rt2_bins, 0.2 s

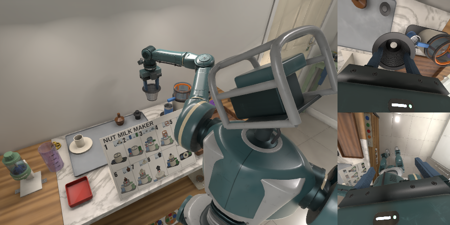R 333 -115 1419, 0 0 -100, 0 -100 0, 110. L 263 660 1134, 1 0 -100, 95 -32 1, 57. Base. Camera -415 -67 1734, 59 52 -62, 66 -75 0

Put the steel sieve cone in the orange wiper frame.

0 128 128 128 128 128 128 0 162 119 141 128 128 128 116 128 128 128
